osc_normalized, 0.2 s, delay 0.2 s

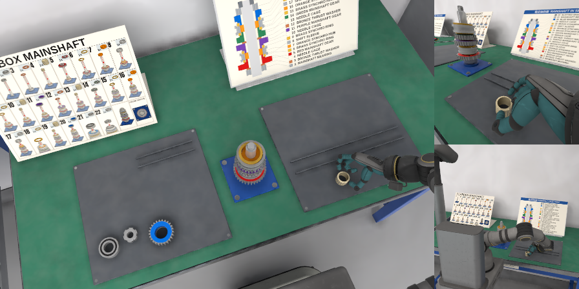R 381 -214 20, -11 64 -76, 98 17 0, 25, tips 13 14 91, 13 65 92, 5 37 63. Base. Camera 151 165 983, 41 -9 -91, -31 -95 -5

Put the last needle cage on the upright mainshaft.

[0.001, 0.000, -0.003, 0.000, 0.000, 0.000, 0.44, 0.000, 0.018, -0.001, 0.000, -0.018, 0.000, 0.000, 0.000, 0.000, 0.000, 0.000, 0.000]
